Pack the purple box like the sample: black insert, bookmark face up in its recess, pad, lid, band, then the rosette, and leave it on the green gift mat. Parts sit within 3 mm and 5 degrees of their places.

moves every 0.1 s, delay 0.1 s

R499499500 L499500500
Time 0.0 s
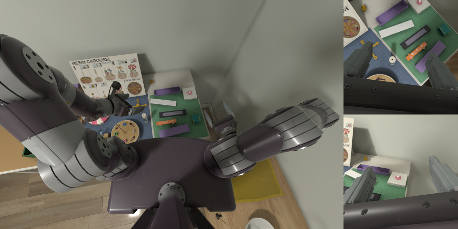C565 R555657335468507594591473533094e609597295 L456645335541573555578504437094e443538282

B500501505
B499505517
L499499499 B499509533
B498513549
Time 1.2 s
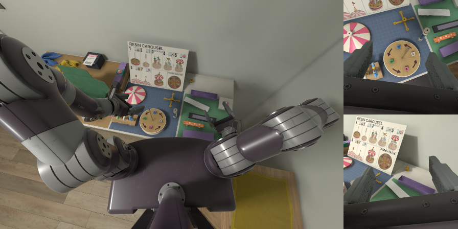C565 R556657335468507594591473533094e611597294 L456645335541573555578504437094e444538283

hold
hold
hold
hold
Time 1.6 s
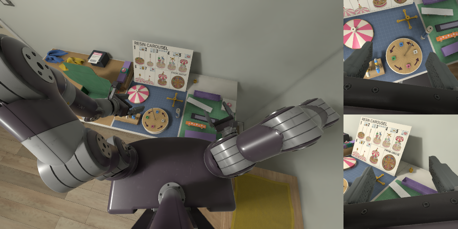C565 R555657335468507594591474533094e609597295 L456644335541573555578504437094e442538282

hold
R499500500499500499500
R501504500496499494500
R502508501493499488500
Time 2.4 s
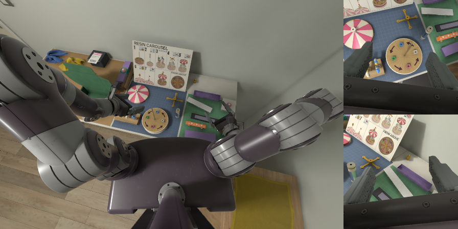C565 R557662336468526591581458540094e606588298 L456645335541573555578504437094e443538282

R502511502492495484500
R503512502492495484500
R502512502492494484500
R502512501493494484500
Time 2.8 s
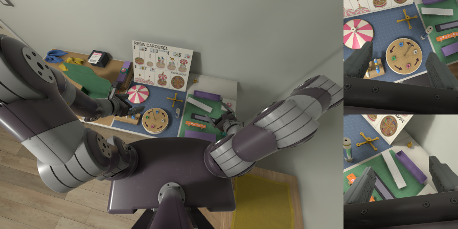C565 R558667337470544585567446551094e600581303 L456645335541573555578504437094e443538282

R501513501493493484500
R501513502493493485500
R501513503493493485500
R501513502493493485500
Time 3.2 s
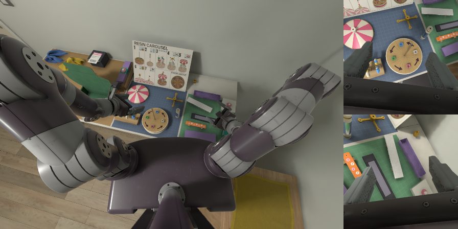C565 R559673338474558577547439563094e593576309 L456645335541573555578504437094e443538282

R500513502492493485500
R500513502492493485460
R499514502492492485460
R499514502492492485460
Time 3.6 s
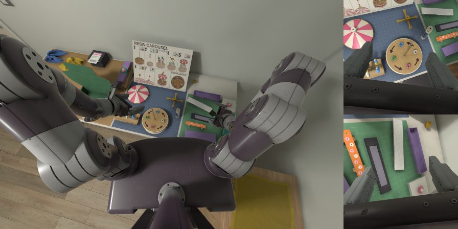C565 R559679340480571567526438574080e583572315 L456645335541573555578504437094e443538282

R499514502492492485486
R499514502492492486500
R498514502491492486500
R498514502490493486500
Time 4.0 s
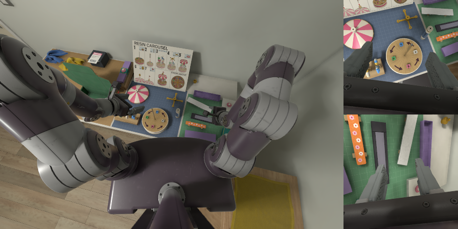C565 R559686341489582556504444583050e573571321 L456645335541573555578504437094e443538282

R498514501489494487500
R497514501488494488500
R497513501487495488500
R496513502486496489500
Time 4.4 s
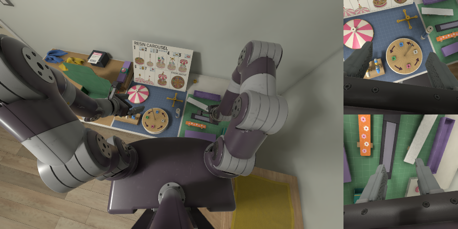C565 R558692342501591541487459590050e561571326 L456645335541573555578504437094e443538282

R495514501485499493500
R494513500484503497500
R493513500485507501500
R491513501487509505500
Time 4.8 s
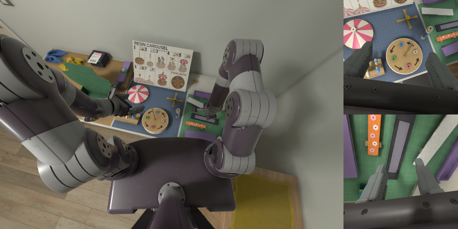C565 R555698343509598520484482597050e551572331 L456645335541573555578504437094e443538282

R491512501490510508500
R492510502493510510500e508509506
R493509502495510510500
R492510504496511511500
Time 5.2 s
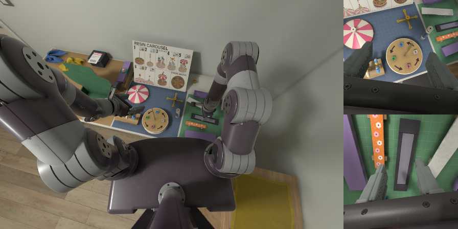C565 R552704344499600506500494600050e551577334 L456645335541573555578504437094e443538282

R488512503498512513500
R487512503499512515500
R487510504501512515500
R488509504502512515500
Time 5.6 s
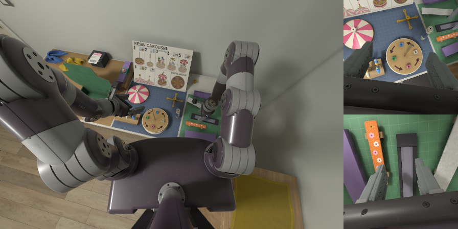C565 R547709345481598504517500599050e557583341 L456645334541573555578504437094e443538282

R491506504503509511500
R495502502
R498499501501501502500
hold
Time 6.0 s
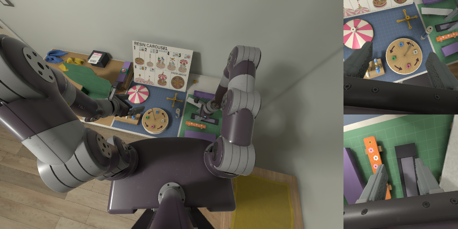C565 R544712347470595508527500596050e561588343 L456645335541573555578504437094e443538282

hold
hold
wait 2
R500499498
hold
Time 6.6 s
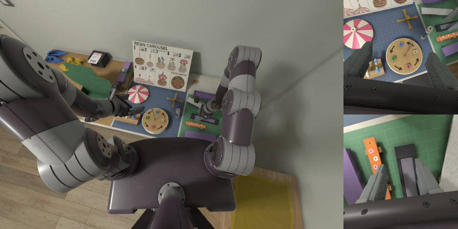C565 R544712347469595508527500596050e562588343 L456645335541573555578504437094e443538282

hold
hold
hold
R502500500501500499500
R505501501501500497500
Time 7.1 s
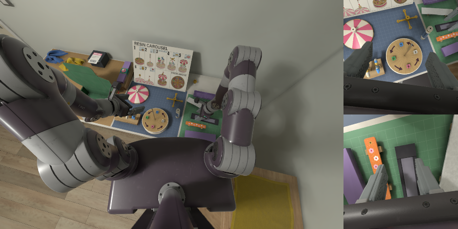C565 R544712347469595509527500596050e562588343 L456645335541573555578504437094e443538282

R509502503501500495500
R512502503502500494500
R516502503502500492500
R519503502501500490500
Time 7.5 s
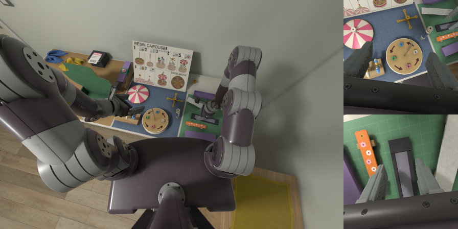C565 R548713348476596511527496596050e562588342 L456645334541573555578504437094e443538282

R521503499499500489500
R521502496498500489500
R520501493496500490500
R518501490494500491500
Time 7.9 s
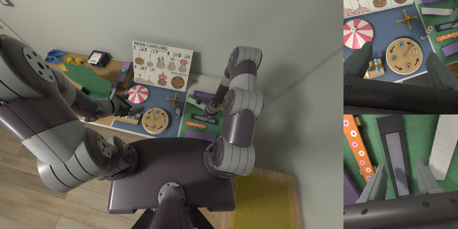C565 R557714348491599509526493596050e562588342 L456645335541573555578504437094e443538282

R515500486492500492500
R509499484492500494500
R503499482491500498500
R497498482491500501500
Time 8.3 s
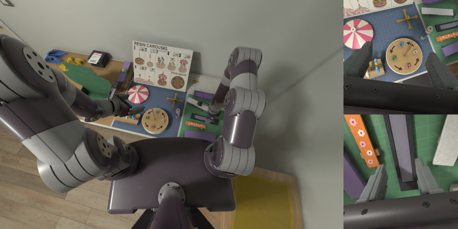C565 R562714342500600498526502597050e562588341 L456645335541573555578504437094e443538282

R490498485492500504500
R485498488494500507500e497500497
R481497493497501510500e501500496
R479496499500502511500e501500495 Le501501498
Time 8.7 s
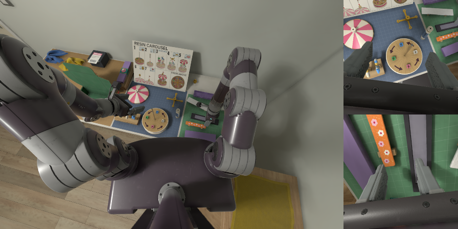C565 R558714337494599488525514596050e561587341 L456645334541573555578504437094e443538282

R478497505503502511500e500500496 Le500500501
R480497510505501510500e500501497 Le499500502
R482497514507501509500e501500497 Le499500502
R485496516508502508500e501500497 Le499500502
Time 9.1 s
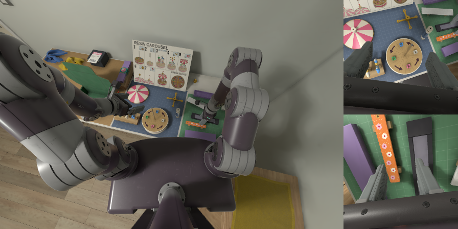C565 R549712340479597492525513596050e561586339 L456644335541573555578504437094e443537282

R489496516509502506500e501500497 Le499500502
R493497515508501505500e501501497 Le499500502
R495497513507501504500e501501499
R497498511506501502500
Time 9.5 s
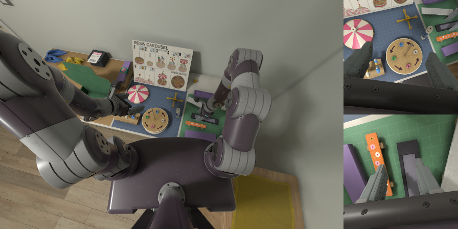C565 R545710347471595504526504596050e561586338 L456644335541573555578504437094e443536282

R498498508505501501500
R499498504
hold
hold
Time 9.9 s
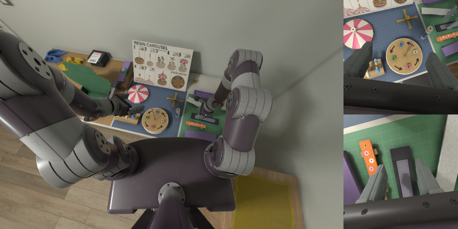C565 R544710350469595509527499596050e561587337 L456644335541573555578504437094e442537283

R500501499
R500506499
R500511499501500500500
R500516498
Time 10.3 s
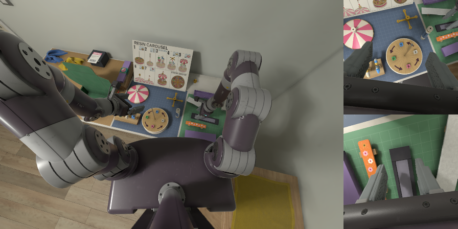C565 R544712350469595509527499596050e561588338 L456644335541573555578504437094e442537283

R500519498
R500517499
R500513499
hold
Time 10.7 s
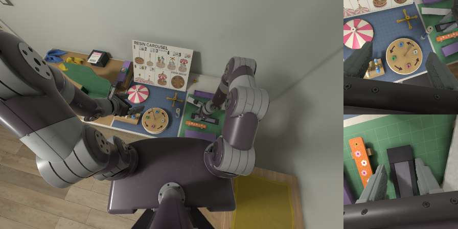C565 R544720349469595510527499596050e561595338 L456644335541573555578504437094e442537283

R500501499
hold
R500499499500500500490
hold
hold
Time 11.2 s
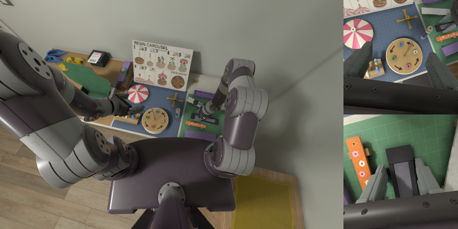C565 R544721349469595510527499596050e561597338 L456644335541573555578504437094e442537283

hold
hold
hold
hold
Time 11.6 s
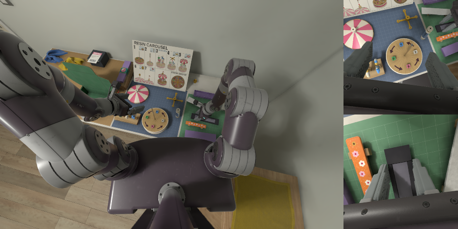C565 R544721349469595510527499596042e561597338 L456644335541573555578504437094e442537283

hold
R500491499
R500482500
R501472505501500500500
R503467512502500501500
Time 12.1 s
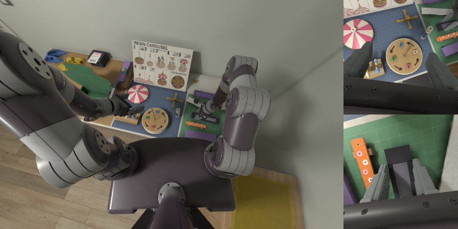C565 R544716350469595510527499596042e561594338 L456644334541573555578504437094e442537283

R507473526504499502500
R510483538505499503500
R512494544505499504500
R513498546506499504500
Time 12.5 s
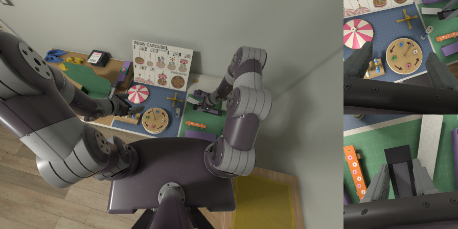C565 R547706362466593515527494596042e563585338 L456644335541573555578504437094e443537283

R512500544507499503500
R510500539506499503500
R508500530505500502500
R505500519504500501500
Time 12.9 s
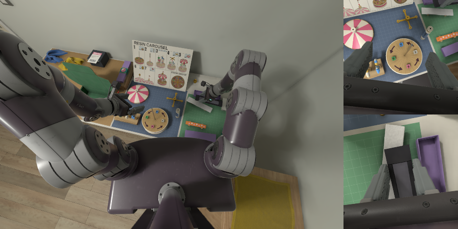C565 R552707380461590522525488596042e567590341 L456644334541573555578504437094e442537282

R502499510
hold
R500499500
hold
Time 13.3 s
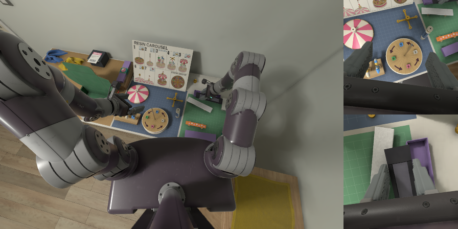C565 R553707384461589524525485596042e568593341 L456644334541573555578504437094e442537282

R500499500
R500499507
R499499514e499503503 Le502502497
R498499523
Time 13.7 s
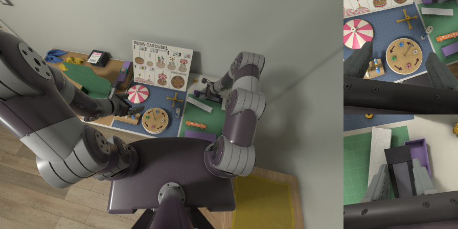C565 R553707386461589524525485596042e568593342 L456644334541573555578504437094e442537283

R498500527501501501500
R499505521
R499510511
R500509503
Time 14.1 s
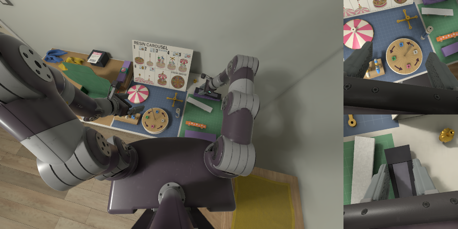C565 R552708395460588525526485595042e566598344 L456644334541573555578504437094e443537281

R500505499
R500503497498500500500
R501503497496500501500
R501505499492499502500
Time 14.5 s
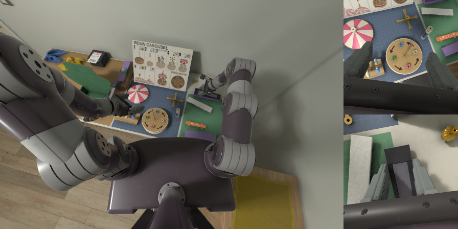C565 R552711396460589523526487596042e566602344 L456644334541573555578504437094e443537282

R501507500490499502500
R501509499492499501500
R501507499
R500504499
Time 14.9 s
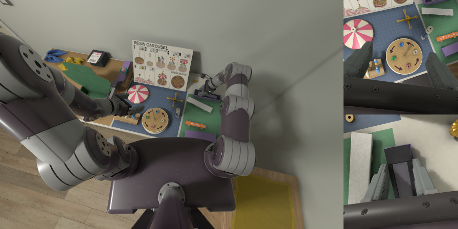C565 R553714395458590512525499597042e566609344 L456644334541573555578504437094e443537281

R500500499500500500505
hold
hold
hold
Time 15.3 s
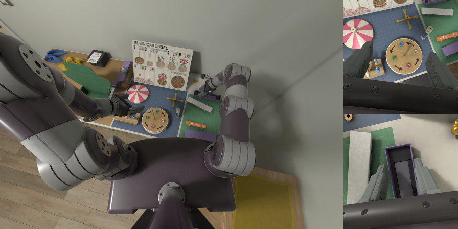C565 R553715396458590512525499597047e566611344 L456644334541573555578504437094e443537282

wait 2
R499490499
R498481496
R495478484
R490482469500499498487
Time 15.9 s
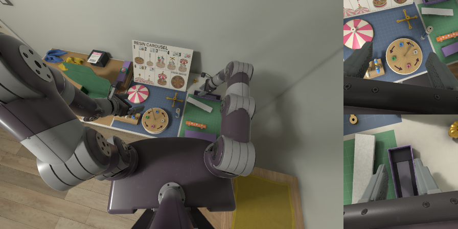C565 R552710394458590512525499597047e566607344 L456644334541573555578504437094e443537281

R487489458499499497500
R485497452499500497500
R484501450499500497500
R484502449498499497500
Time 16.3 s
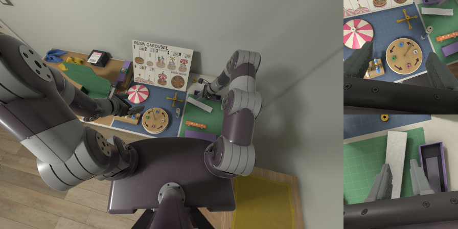C565 R547707377461591512525498597034e564592343 L456644334541573555578504437094e443537282

R484502450498499497500
R484502449499499497500
R484501449499499497500
R484501450499499497500
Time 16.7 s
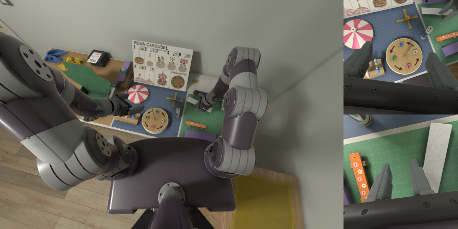C565 R541708356465593510524498597034e560586340 L456644334541573555578504437094e443537282

R485502453499500497500
R487503457499500497500
R492506470499500498500
R495509482
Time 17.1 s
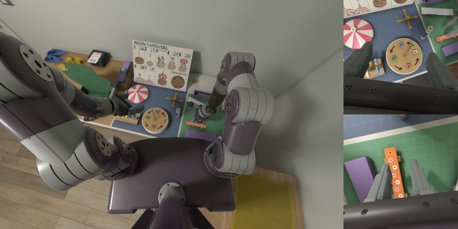C565 R535709338470595509524498597034e553585333 L456644335541573555578504437094e443537282

R498507492
hold
hold
hold
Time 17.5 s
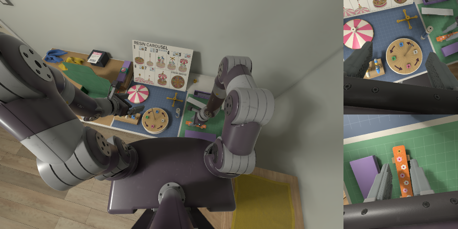C565 R534712335470595509524499597034e552588332 L456644335541573555578504437094e443537282

R500506499
R501514499499499499500
R501517499
R500514499500500500500
R500508499
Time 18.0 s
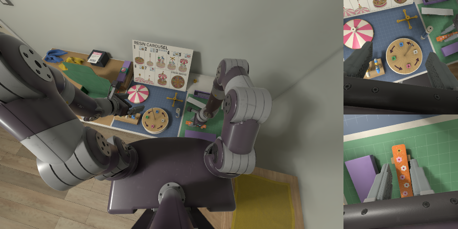C565 R534717335470595507523499597034e552593333 L456644335541573555578504437094e443537282

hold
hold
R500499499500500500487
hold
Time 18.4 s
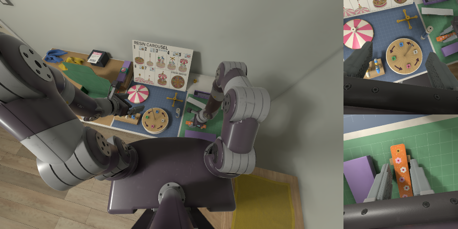C565 R534719335470595508523499597034e552595333 L456644335541573555578504437094e443537282

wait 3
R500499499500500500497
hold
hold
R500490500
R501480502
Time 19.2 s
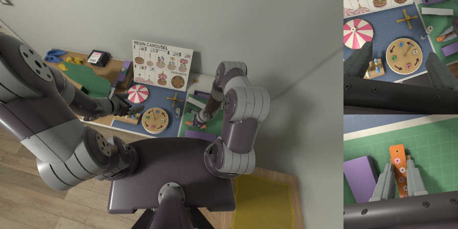C565 R534719335470595508523500597023e552595333 L456644335541573555578504437094e443537282

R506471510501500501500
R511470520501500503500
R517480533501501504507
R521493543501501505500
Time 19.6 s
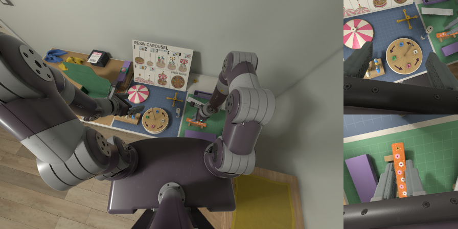C565 R537707342468594509523499597021e555585333 L456644335541573555578504437094e443537282

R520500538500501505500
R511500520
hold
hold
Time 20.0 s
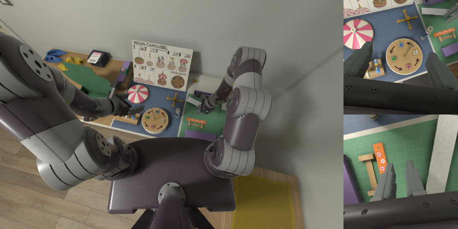C565 R543707354463592509525500597021e562585338 L456644334541573555578504437094e443537281

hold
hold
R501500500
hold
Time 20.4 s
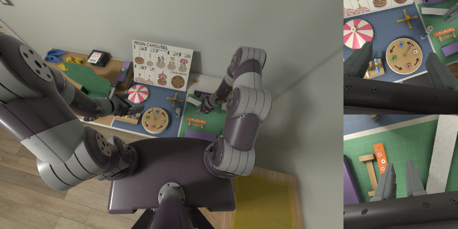C565 R544707354463592510525500597021e563585338 L456644335541573555578504437094e443537282

hold
R499499498500500500507
R497502492500499499500
R495506486500499498500
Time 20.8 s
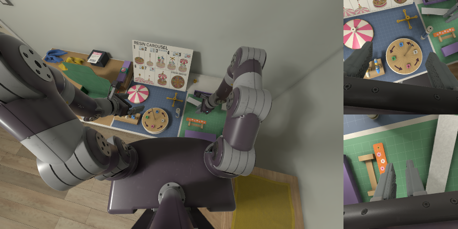C565 R543707354463593510525500597028e563585338 L456644334541573555578504437094e443537282

R493510480500498496500
R491512476500498496500
R492510479500498497500
R494507484499498497500
